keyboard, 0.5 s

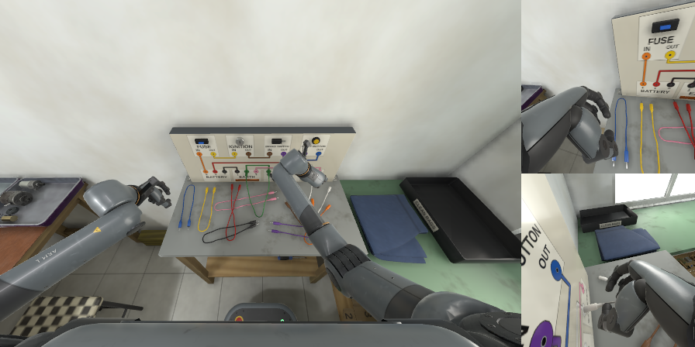R 234 597 505, 11 80 59, 84 25 -49, 10, tips 18 27 108, 26 65 109, 6 44 75, -13 40 66. L -330 529 344, 37 92 12, 56 -11 -82, 11, tips 17 -27 107, 26 -65 109, 6 -44 75, -13 -40 67. Base. Head 0 49. Camera 698, 0 75 66, 100 0 0

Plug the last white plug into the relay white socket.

R> d57 f27 s45 k9 e3
